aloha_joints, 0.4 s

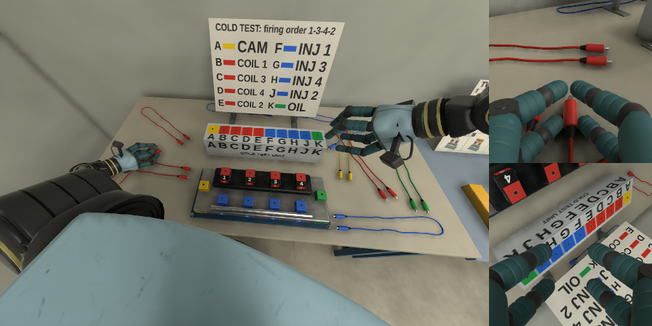R joints 79 56 -65 120 100 -66 -26, 445 -67 1096, 19 63 -75, -4 77 63, 30, tips 19 -23 131, 19 23 131, -19 23 131, -19 -23 131. L joints -32 15 57 94 -79 66 -172, 320 539 847, 91 -19 -38, -21 -98 0, 1, tips 19 7 131, 19 -10 131, -19 -14 131, -19 14 132. Torso joints 706. Base. Head 25 58. Camera 114 29 1392, 48 22 -85, 42 -91 0
[-0.551, 0.266, 1.000, 1.634, -1.378, 1.144, -3.007, 0.01, 0.019, 0.007, 0.131, 0.019, -0.010, 0.131, -0.019, -0.014, 0.131, -0.019, 0.014, 0.132, 1.380, 0.985, -1.131, 2.094, 1.746, -1.160, -0.457, 0.27, 0.019, -0.023, 0.131, 0.019, 0.023, 0.131, -0.019, 0.023, 0.131, -0.019, -0.023, 0.131, 0.706, 0.000, 0.000, 0.000, 0.430, 1.013]

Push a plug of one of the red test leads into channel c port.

[-0.566, 0.268, 1.011, 1.670, -1.379, 1.143, -2.976, 0.00, 0.019, 0.001, 0.129, 0.019, -0.001, 0.128, -0.019, -0.005, 0.128, -0.019, 0.005, 0.128, 1.380, 0.986, -1.131, 2.095, 1.746, -1.160, -0.457, 0.27, 0.019, -0.023, 0.130, 0.019, 0.023, 0.131, -0.019, 0.023, 0.131, -0.019, -0.023, 0.131, 0.706, 0.000, 0.000, 0.000, 0.430, 1.013]
